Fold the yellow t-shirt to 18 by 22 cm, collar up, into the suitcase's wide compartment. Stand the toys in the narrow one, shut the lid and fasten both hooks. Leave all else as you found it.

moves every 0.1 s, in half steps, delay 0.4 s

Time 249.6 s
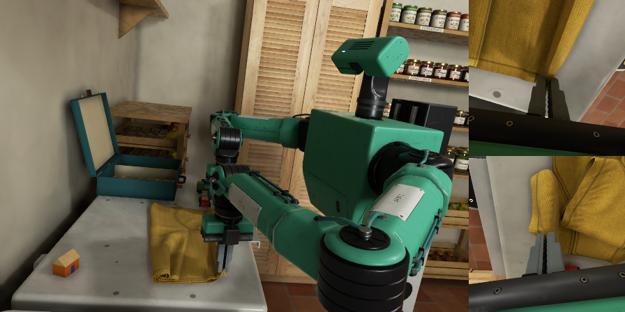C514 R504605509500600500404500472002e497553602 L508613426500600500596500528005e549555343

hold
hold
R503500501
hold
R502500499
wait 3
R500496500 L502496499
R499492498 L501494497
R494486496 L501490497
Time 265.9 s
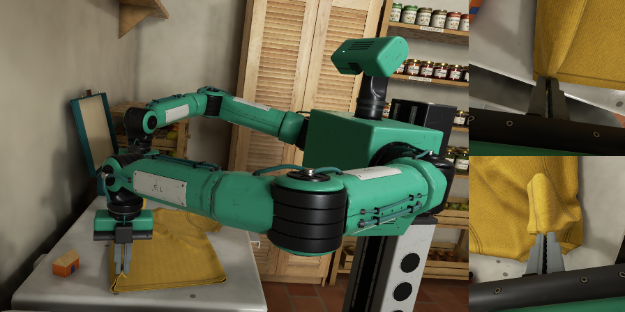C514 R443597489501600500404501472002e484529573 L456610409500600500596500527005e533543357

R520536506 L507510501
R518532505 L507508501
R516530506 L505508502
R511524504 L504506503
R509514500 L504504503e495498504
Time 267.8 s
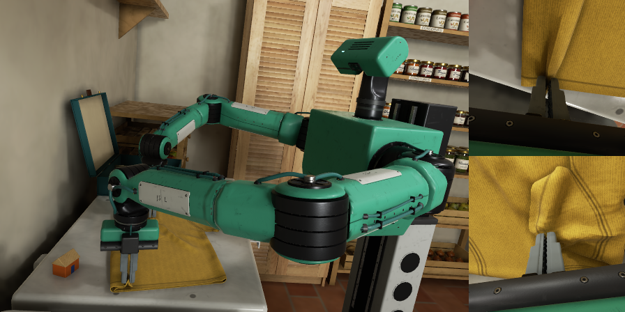C514 R452614492501600500404501472002e485536577 L458615410500600500596500527005e534545356

R505498502500500500514 L503498501500498500512
R507496501
R507496501499502503517 L504498500500500500509
R507498501
R507498501500500500500
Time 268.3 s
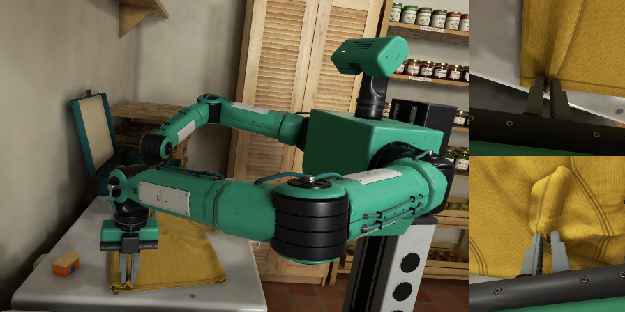C514 R453614492500600500404500472009e485536577 L458615410500600500596500527009e534545356

hold
hold
R503486501 L503486501
R505472502e501482497 L505474502
R513460505 L512464503
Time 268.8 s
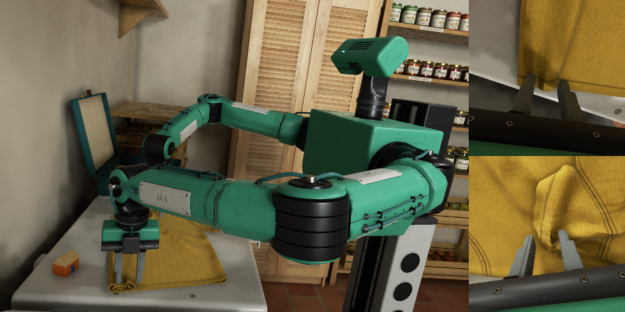C514 R454613493499600500404499472032e485536578 L458615410500600500596500528030e534545356

R520454506 L520460504
R536464510 L533466509
R551476514 L550478512
R567484520 L566484518e521488479
R576486522 L575486522499500498500
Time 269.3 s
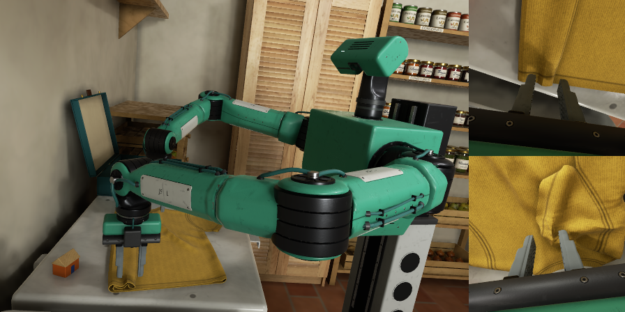C514 R455608493499600500404499472032e486532579 L459610410500600500596500528030e534543355

R579490523e516492530 L578492521
R576496520e514494525 L574496521
R570504518e511500519 L568502519
R566510518e510506522 L564508519
R566518518e508510516 L564516519
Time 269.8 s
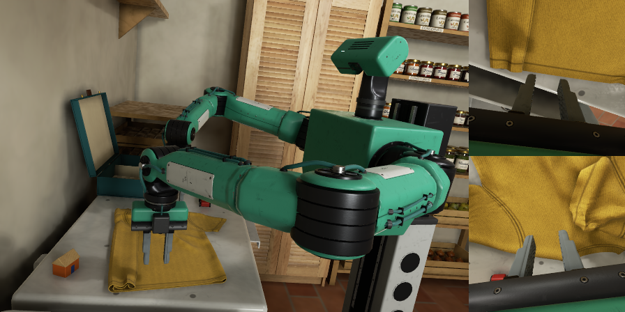C514 R470602497499600500404499472032e490529587 L474604414500600500596500528030e540539350

R566526518e505514511 L561524518
R560532516e503516512 L557528518500500500500
R553534515e502516508 L551530516
R540526510 L539524513
R526518508 L526516508
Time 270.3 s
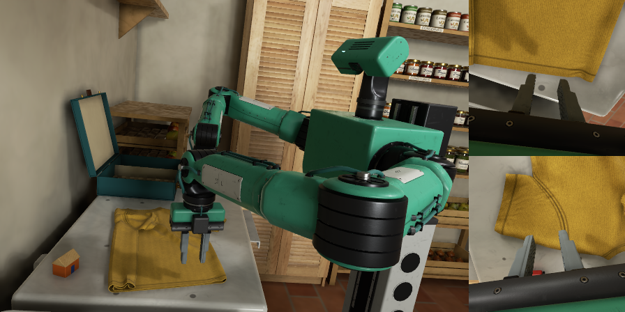C514 R491605503499600500404499472032e494530595 L494607420500600500596500528030e547540344

R512508503 L512506503
hold
hold
hold
R502504499500498500500 L498504501500500500504
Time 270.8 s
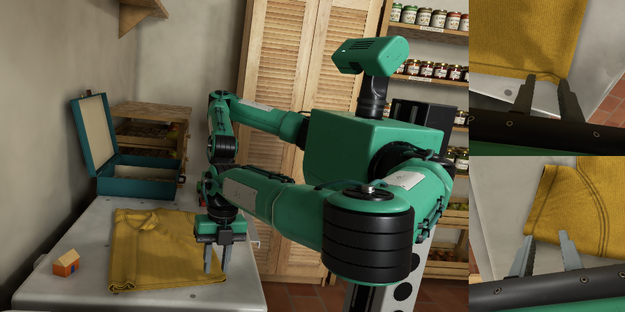C514 R502612506500600500404500472032e494533596 L504613424500600500596500528030e548543343

R500508500 L495510503500500500506
R500512500 L496516502
R500516500 L498516501501500502500
R503516501 L498514501
R503512501 L500512500
L503508501
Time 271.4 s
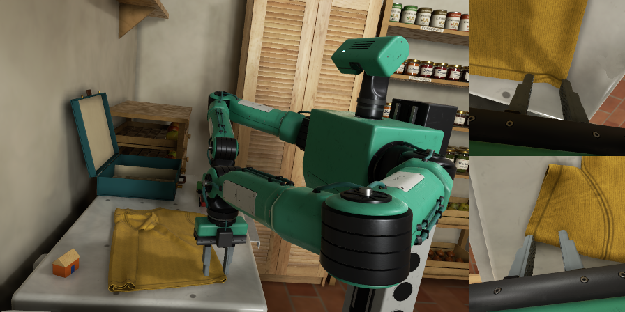C514 R502613506500600500404500472032e494534596 L504614424501600500596499528036e547543343

hold
L502498499500500500497
L502498499500500500496
hold
L503498501500500500503
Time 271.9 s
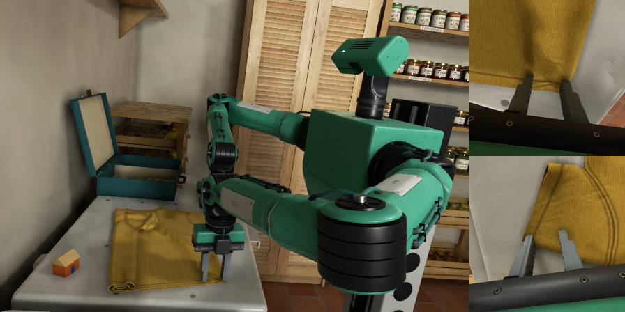C514 R502617506500600500404500472032e493536595 L503618424500600500596500528036e547546344

hold
hold
hold
R502500499
R502502499 L502502499
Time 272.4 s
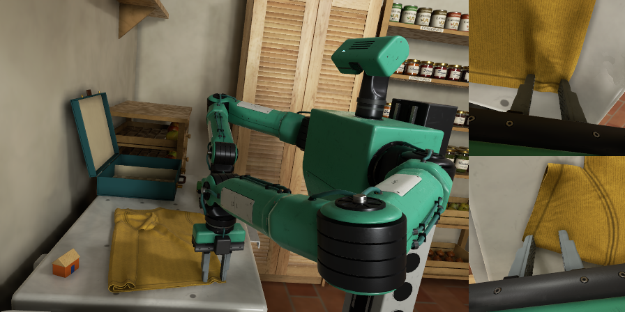C514 R502617506500600500404500472032e493536595 L503618424500600500596500528035e547546344

R503504501 L502504499
R503504501 L502504499
R502504499 L502504499
R502504499
hold
hold
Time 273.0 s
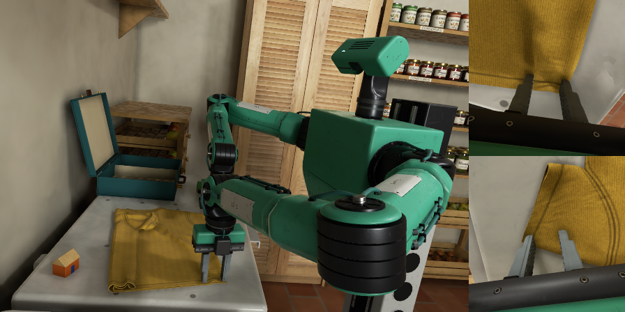C514 R502618506500600500404500472032e493536595 L503619424500600500596500528035e547546344

L500504500
R500504500
R497504499500500500493 L497504499500500500493
R495502498 L495504498
R495504498500500500495 L495504498500500500493
R495504498 L495504498
R496502500500500500495 L495504498500500500494
R495502498 L495504498
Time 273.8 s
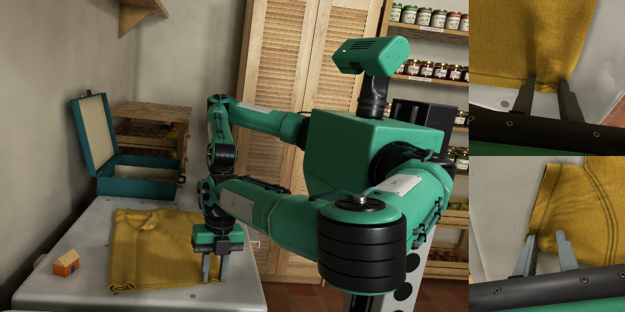C514 R502618506500600500404500471025e493536595 L503619424500600500596500528028e547546344

R496504497500500500495 L495504498500500500494
R497504499 L495504498
R496504500500500500497 L496504497500500500496
R495504498 L496504497
R495502498501500502495 L495504498500500500495
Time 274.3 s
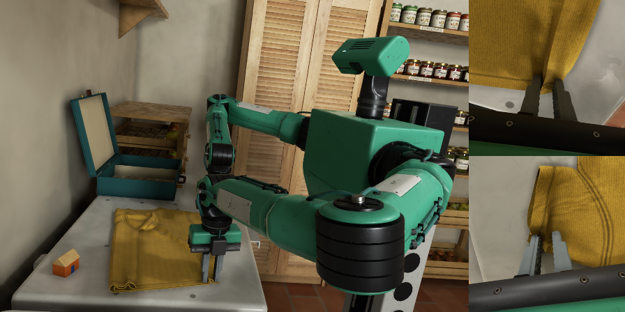C514 R500618506500600500404500471011e493536595 L501619424500600500596500528011e546546344

R497504499
R500504500500500500500
hold
hold
hold
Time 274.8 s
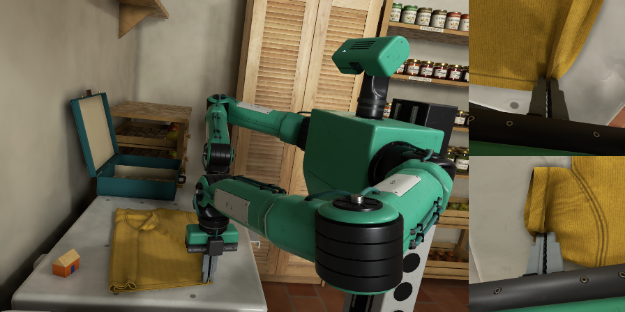C514 R499618505500600500404500471002e493536595 L499619423500600500596500528003e546546344

R499498498 L502502499
R496492497 L500500500
R492480497501500497500 L499496498499500498500
R489468496 L499490498501500497500
R485460492501500497500 L499486498501500497500
R480458490502502495500 L497484499500500496500
